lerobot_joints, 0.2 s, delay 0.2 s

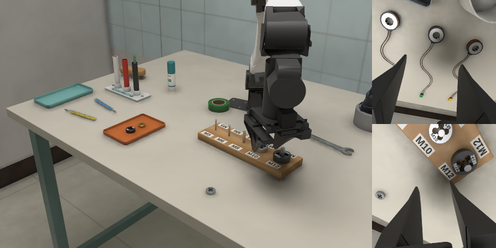R joints 28 24 87 69 90 -19, 366 -155 71, 1 1 -100, -72 69 0, 44. L joints 2 25 75 80 91 1, 397 294 115, -1 3 -100, 2 100 3, 75. Camera 1066 113 491, -75 -49 -45, -54 84 -2
{"right_j1.pos": 27.7, "right_j2.pos": 24.0, "right_j3.pos": 86.6, "right_j4.pos": 68.8, "right_j5.pos": 89.8, "right_j6.pos": -18.7, "right_grip.pos": 59, "left_j1.pos": 1.7, "left_j2.pos": 25.1, "left_j3.pos": 75.2, "left_j4.pos": 80.3, "left_j5.pos": 91.5, "left_j6.pos": 0.6, "left_grip.pos": 100}

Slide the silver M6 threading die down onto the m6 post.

{"right_j1.pos": 19.4, "right_j2.pos": 36.2, "right_j3.pos": 70.4, "right_j4.pos": 72.8, "right_j5.pos": 90.0, "right_j6.pos": -28.3, "right_grip.pos": 55, "left_j1.pos": 1.7, "left_j2.pos": 25.1, "left_j3.pos": 75.2, "left_j4.pos": 80.3, "left_j5.pos": 91.5, "left_j6.pos": 0.6, "left_grip.pos": 100}
